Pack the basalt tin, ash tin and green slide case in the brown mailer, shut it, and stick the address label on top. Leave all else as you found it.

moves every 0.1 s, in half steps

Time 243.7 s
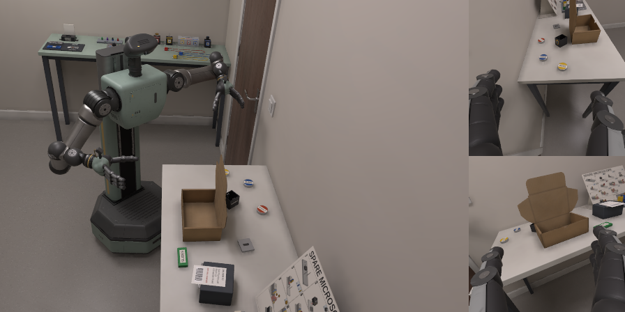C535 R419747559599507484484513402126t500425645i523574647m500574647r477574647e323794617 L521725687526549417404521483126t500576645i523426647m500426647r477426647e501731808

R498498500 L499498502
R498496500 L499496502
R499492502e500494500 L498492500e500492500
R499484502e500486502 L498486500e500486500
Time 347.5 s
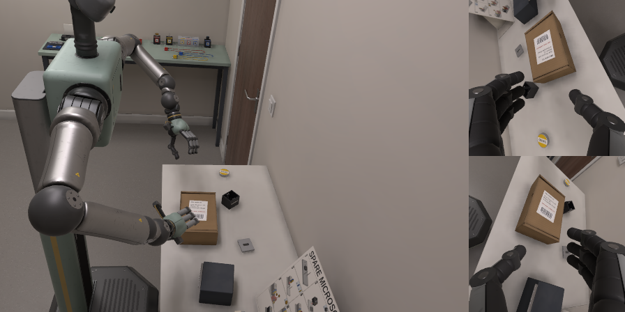C535 R485735478525561575571435529060t500460645i523537647m500537646r477538646e429636386 L477730579537571441421558520065t500543645i523459647m500459647r477459647e399654673

L497496505498496500500
hold
hold
hold
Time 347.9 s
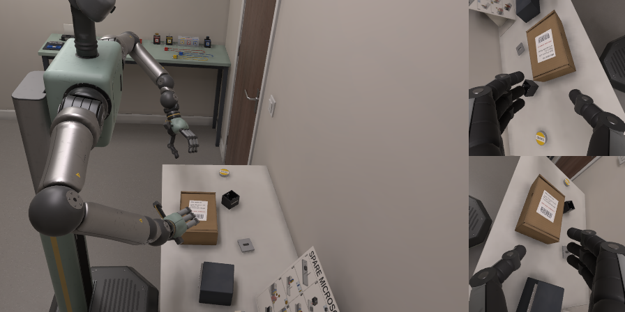C535 R486735478525561575571436529060t500459645i523537647m500537646r477538646e429636386 L476730580539571441420558517065t500543645i523459647m500459647r477459647e398653673

hold
L496500501
L496502501
hold
hold
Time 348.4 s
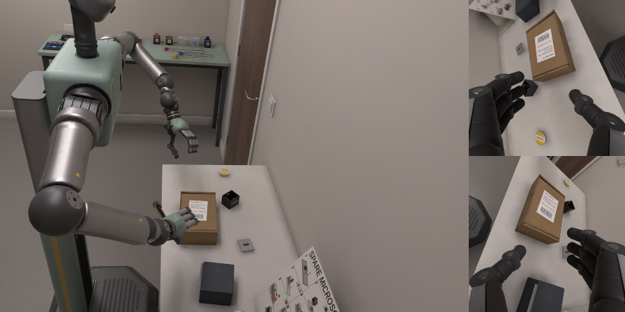C535 R486735478525561575571436529060t500460645i523537647m500537646r477538646e429636386 L476730580539571441420558517065t500543645i523459647m500459647r477459647e398653673

hold
hold
hold
hold
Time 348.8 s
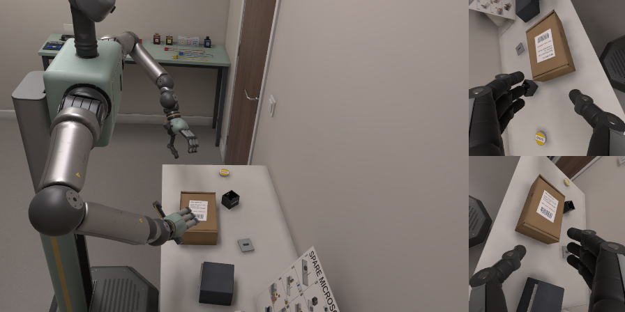C535 R486735478525561575571436529060t500459645i523537647m500537646r477538646e429636386 L476730580539571441420558517065t500543645i523459647m500459647r477459647e398653673

hold
hold
hold
hold
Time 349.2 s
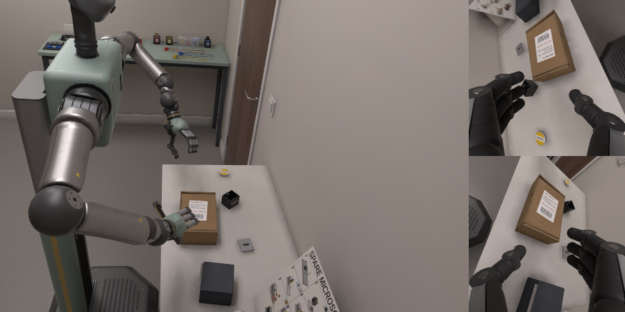C535 R486735478525561575571436529060t500460645i523537647m500537646r477538646e429636386 L476730580539571441420558517065t500543645i523459647m500459647r477459647e398653673

done
